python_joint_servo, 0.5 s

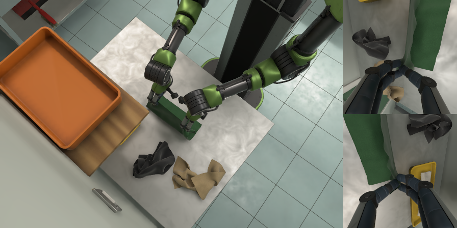R joints -16 -3 91 4 -102 16, 464 -122 929, 44 0 -90, 90 0 44, 0, tips 0 -10 144, 12 2 146, -12 1 146. L joints -26 0 88 6 -101 27, 460 54 930, 44 0 -90, -90 0 -44, 0, tips 0 6 146, 12 -5 147, -12 1 146. Torso joints 842. Base. Camera 729 210 2141, -21 -19 -96, -66 75 0
right.servo_j([-0.275, -0.046, 1.591, 0.071, -1.780, 0.279])
right.gripper.move(0.000)
right.move_thumb(0.000, -0.010, 0.144)
right.move_index(0.012, 0.002, 0.146)
right.move_middle(-0.012, 0.001, 0.146)
left.servo_j([-0.454, 0.008, 1.533, 0.107, -1.758, 0.466])
left.gripper.move(0.000)
left.move_thumb(0.000, 0.006, 0.146)
left.move_index(0.012, -0.005, 0.147)
left.move_middle(-0.012, 0.001, 0.146)
torso.move(0.842)
base.move(0.000, 0.000, 0.000)

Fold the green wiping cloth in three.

right.servo_j([-0.304, -0.117, 1.548, 0.047, -1.579, 0.299])
right.move_thumb(0.000, 0.014, 0.131)
right.move_index(0.012, -0.016, 0.136)
right.move_middle(-0.012, -0.016, 0.136)
left.servo_j([-0.502, -0.063, 1.496, 0.074, -1.570, 0.497])
left.move_thumb(0.000, -0.020, 0.130)
left.move_index(0.012, 0.014, 0.137)
left.move_middle(-0.012, 0.017, 0.137)
